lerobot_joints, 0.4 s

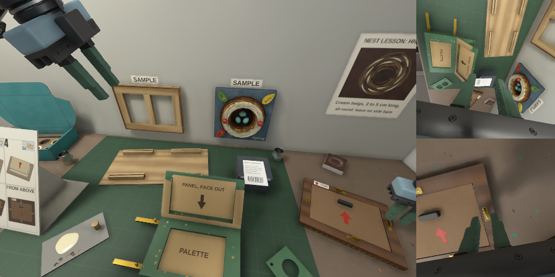R joints 128 56 -124 79 103 -70 36, 545 -451 62, 0 0 -100, -30 -95 0, 20. L joints 1 128 50 103 129 -79 132, 460 278 413, 29 -23 -93, 96 7 29, 34. Torso joints 436. Base. Camera 183 18 523, 79 17 -59, 21 -98 0
{"right_j1.pos": 127.7, "right_j2.pos": 56.2, "right_j3.pos": -123.7, "right_j4.pos": 78.9, "right_j5.pos": 102.6, "right_j6.pos": -70.4, "right_j7.pos": 35.7, "right_grip.pos": 18, "left_j1.pos": 1.4, "left_j2.pos": 128.0, "left_j3.pos": 49.8, "left_j4.pos": 102.6, "left_j5.pos": 129.0, "left_j6.pos": -78.8, "left_j7.pos": 131.7, "left_grip.pos": 31, "t1.pos": 436.2, "forward.pos": 0.0, "left.pos": 0.0, "turn_left.pos": 0.0}

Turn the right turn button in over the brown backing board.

{"right_j1.pos": 126.4, "right_j2.pos": 55.9, "right_j3.pos": -123.6, "right_j4.pos": 78.3, "right_j5.pos": 102.5, "right_j6.pos": -69.4, "right_j7.pos": 35.0, "right_grip.pos": 18, "left_j1.pos": 1.4, "left_j2.pos": 128.0, "left_j3.pos": 49.8, "left_j4.pos": 102.6, "left_j5.pos": 129.0, "left_j6.pos": -78.8, "left_j7.pos": 131.7, "left_grip.pos": 31, "t1.pos": 436.2, "forward.pos": 0.0, "left.pos": 0.0, "turn_left.pos": 0.0}
